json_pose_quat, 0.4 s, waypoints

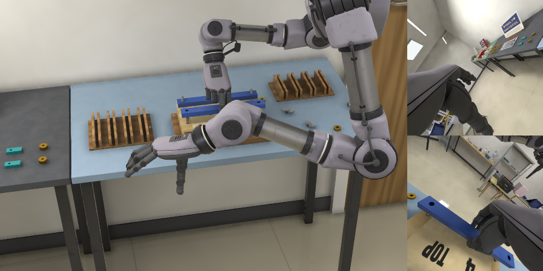R 280 -222 125, 1 1 -100, -19 98 1, 22, tips 15 28 124, 22 65 125, 5 65 126, -12 43 56, -28 40 51. L 432 342 310, 41 23 -89, -91 21 -36, 96, tips 15 12 123, 26 -105 124, 5 -106 125, -16 -106 122, -40 -102 103. Base. Camera 282 1489 1264, 3 -81 -59, -100 -1 -3
{"right": {"position": [0.280, -0.222, 0.125], "rotation": [0.004, -0.094, 0.996, 0.006], "gripper": 0.022, "thumb": [0.015, 0.028, 0.124], "index": [0.022, 0.065, 0.125], "middle": [0.005, 0.065, 0.126], "ring": [-0.012, 0.043, 0.056], "little": [-0.028, 0.040, 0.051]}, "left": {"position": [0.432, 0.342, 0.310], "rotation": [0.235, -0.626, 0.743, -0.046], "gripper": 0.096, "thumb": [0.015, 0.012, 0.123], "index": [0.026, -0.105, 0.124], "middle": [0.005, -0.106, 0.125], "ring": [-0.016, -0.106, 0.122], "little": [-0.040, -0.102, 0.103]}, "base": [0.000, 0.000, 0.000]}

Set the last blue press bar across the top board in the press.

{"right": {"position": [0.281, -0.223, 0.123], "rotation": [0.004, -0.093, 0.996, 0.006], "gripper": 0.007, "thumb": [0.019, 0.062, 0.110], "index": [0.020, 0.046, 0.119], "middle": [0.005, 0.048, 0.118], "ring": [-0.012, 0.042, 0.056]}}
